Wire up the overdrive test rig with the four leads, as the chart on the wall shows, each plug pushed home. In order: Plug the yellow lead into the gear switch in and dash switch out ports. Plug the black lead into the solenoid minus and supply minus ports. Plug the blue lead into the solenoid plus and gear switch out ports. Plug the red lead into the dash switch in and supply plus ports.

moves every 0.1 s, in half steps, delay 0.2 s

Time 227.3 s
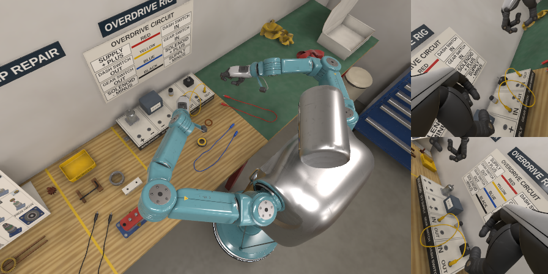C561 R543724445470593522406467512013t517527606i517566608m506544574e649700448 L492722400493595531504532405012t518472607i517433608m506456574e479670292

B498529500
B498536500
B497543500
B497549500
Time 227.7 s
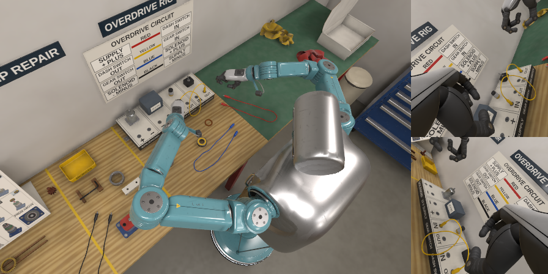C561 R535724438470593522406467512013t517527606i517566608m506544574e641700440 L485722392493595531504531405012t518472607i517433608m506456574e470670283

B497553500
B497558500
B496562500
B496565500
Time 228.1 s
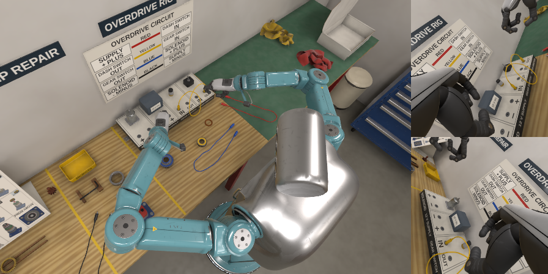C561 R520724422470593522406467512013t517527606i517566608m506544574e624700423 L469722376493595531504532405012t518472607i517433608m506456574e454670266

B496567500
B495569500
B495570501
B496570501
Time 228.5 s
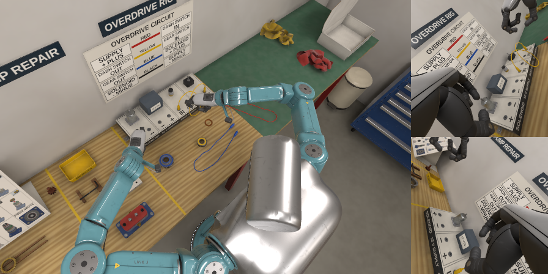C561 R502724403470593522406467512013t517527606i517566608m506544574e609700407 L452722358493595531504532405012t518472607i517433608m506456574e439670250

B496570500
B496568500
B496565500
B496562500
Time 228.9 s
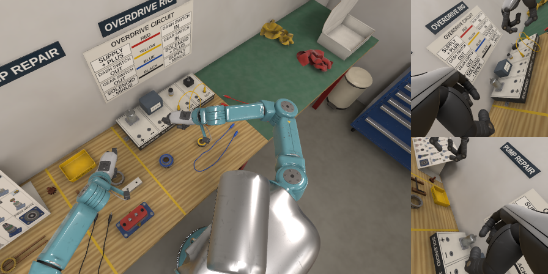C561 R480724381470593522406467512013t517527606i517566608m506544574e587700385 L430722335493595531504532405012t518472607i517433608m506456574e417670228

B496559500
B497554500
B497548500
B497543500
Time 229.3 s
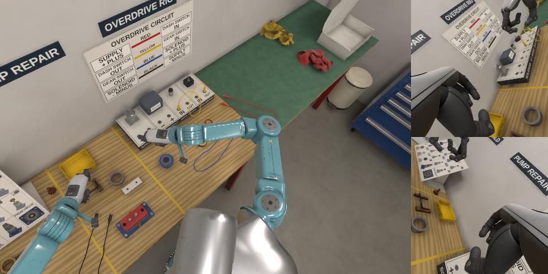C561 R461724361470593522406467512013t517527606i517566608m506544574e568700364 L410722315493595531504532405012t518472607i517433608m506456574e398670207

B498537500
B499530500
B499523500
B499515500
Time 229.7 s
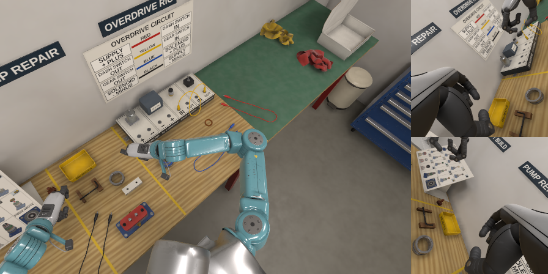C561 R446724345470593522406467512013t517527606i517566608m506544574e552700348 L396722300493595531504532405012t518472607i517433608m506456574e382670191

B499508500
hold
hold
hold
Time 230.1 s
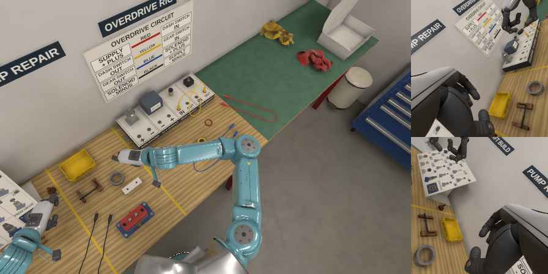C561 R442724341470593522406467512013t517527606i517566608m506544574e549700345 L392722296493595531504532405012t518472607i517433608m506456574e379670188

hold
hold
R499502498502498496500 L500502500501502502500
R501506497504496491500 L503506501502504503500
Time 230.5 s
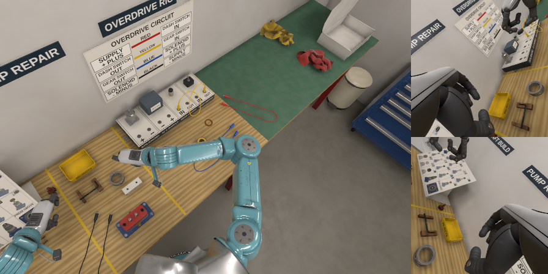C561 R442724341470593522406467512013t517527606i517566608m506544574e549700345 L392722296493595531504532405012t518472607i517433608m506456574e379670188

R499512494505494485500 L508512502504508510500
R496520490508490479500 L515518505506514517500
R496524486510488478500 L522518510507520524500
R497524488509490480500 L527518514507524526500
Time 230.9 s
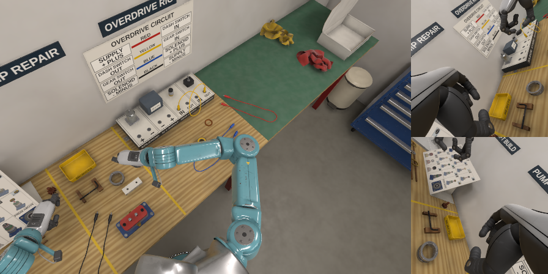C561 R442726341476594524404474507013t517527606i517566608m506544574e546698346 L393723296490594533498533406012t518472607i517433608m506456574e379672188

R498520489507492484500 L530516514507524526500
R499516491506492487500 L532518513507526526500
R500512493505492492500 L529520513505526527500
R501510494504494495500 L526522512502526527500
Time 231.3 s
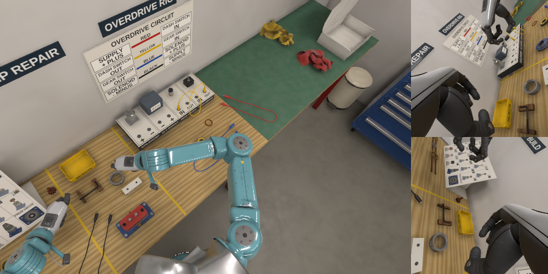C561 R442731338488595528401487499013t517527606i517566608m506544574e541698346 L398727299479589541476536410012t518472607i517433608m506456574e378676192

R504508495505494497500 L525526510501528525500
R504506495 L522528510501528525500
R505504497504496500500 L516534507500530523500
R505504497506496501500 L512538504497530523500
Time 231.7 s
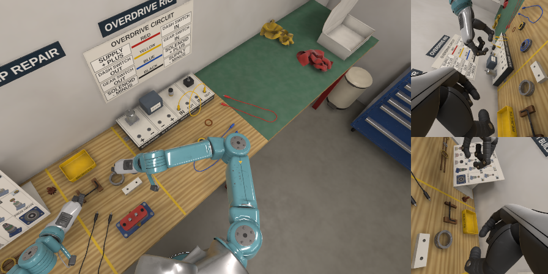C561 R443732337490595530401491494013t517527606i517566608m506544574e540698346 L403731302472584547455532417012t518472607i517433608m506456574e378677195

R506502499504496502500 L509542504495532519500
R506502499502498503500 L508544502494532518500
R506502499502498503500 L503546501496534517500
R506502499505496504500 L499548498495534515500
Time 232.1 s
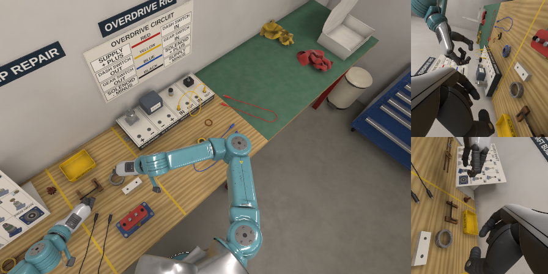C561 R444733337488594533401490491013t517527606i517566608m506544574e542698346 L406739303470580553433522429012t518472607i517433608m506456574e379676200

R506500499 L495548496494534513500
R506500499502498503500 L493548497493534511500
R506500499503498505500 L492550495492536510500
R504500500503498505500 L491550496493536507500
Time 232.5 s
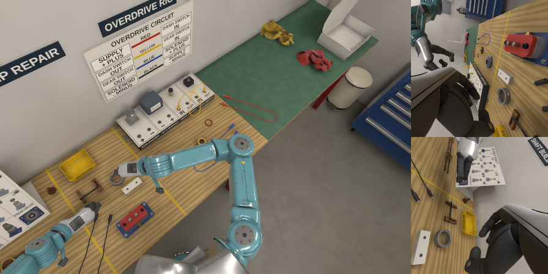C561 R445733336485592535401488489013t517527606i517566608m506544574e544699346 L406748303475578557416511447012t518472607i517433608m506456574e381673207

R504500500501498506500 L490548495494536506500
R504502500501498506500 L490546495494536506500
R504502500502500503500 L491544494493536504500
R503502498502500503500 L491544496493536504500
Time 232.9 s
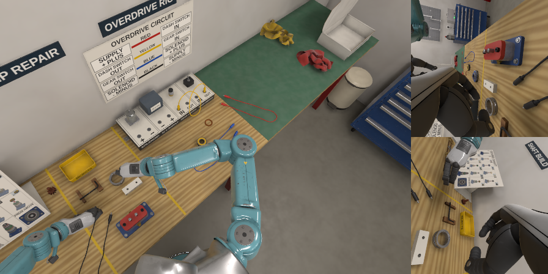C561 R446733336481591537402485487013t517527606i517566608m506544574e547700345 L405759302485580559404504471012t518472607i517433608m506456574e384672216

R503502498503500505500 L491542496497534502500
R503502498503498505500 L494540499498528501500
R503502498502498503500 L497536499499516498500
R502504499502498503500 L499530498
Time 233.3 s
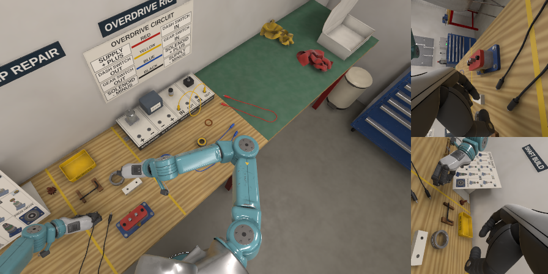C561 R446734336477590538403481487013t517527606i517566608m506544574e549701345 L403769301500582558400501499012t518472607i517433608m506456574e387681226

R502502499 L499518498500500500500
hold
hold
hold
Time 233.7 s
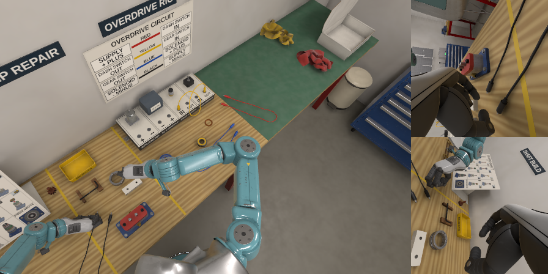C561 R447734336475589539403480485013t517527606i517566608m506544574e550701345 L403774301503582557400501504012t518472607i517433608m506456574e387684227

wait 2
L492480517500492500500
L486458534503484498500
L481438549507476496500
L480430552509472495500
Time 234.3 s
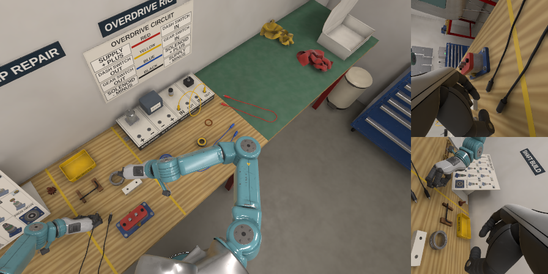C561 R447734336475589539403480485013t517527606i517566608m506544574e550701345 L402771303501582558400501500012t518472607i517433608m506456574e387682227

L482434546506474494500
L488450533506482494500
L494472520503490498500
L497492507502496499500
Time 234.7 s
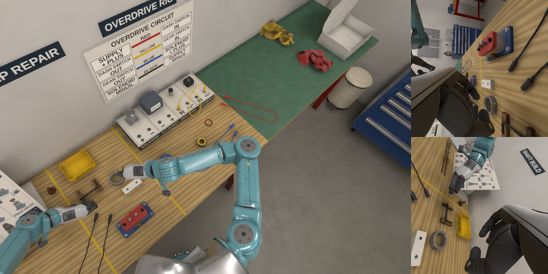C561 R447734336475589539403480485013t517527606i517566608m506544574e550701345 L398758313493579561402505482012t518472607i517433608m506456574e388677227

hold
L500500500
hold
hold
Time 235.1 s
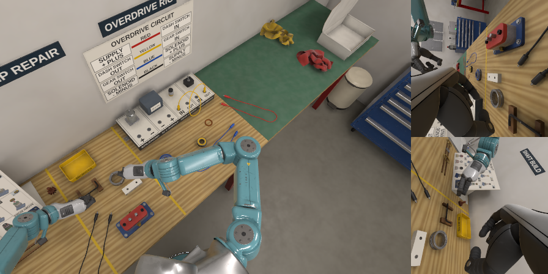C561 R447734336475589539403480485013t517527606i517566608m506544574e550701345 L397756315492578562402506480012t518472607i517433608m506456574e388677226

hold
L500500500499500498500
L503500501497496495500
L505500504495492491500
L509500506494488487500
L511498507491482482500
